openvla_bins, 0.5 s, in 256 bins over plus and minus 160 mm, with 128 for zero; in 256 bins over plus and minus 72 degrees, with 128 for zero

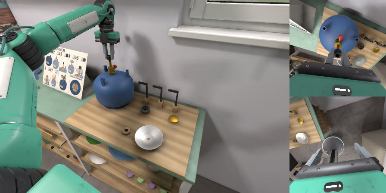R 391 -12 237, 0 79 62, 88 30 -38, 110. L -185 -209 705, -4 83 56, 97 18 -19, 23. Base. Head 29 38. Camera 572, 0 -79 -62

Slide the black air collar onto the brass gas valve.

128 128 128 128 128 128 255 128 142 138 128 128 128 0 128 128 128 128 128
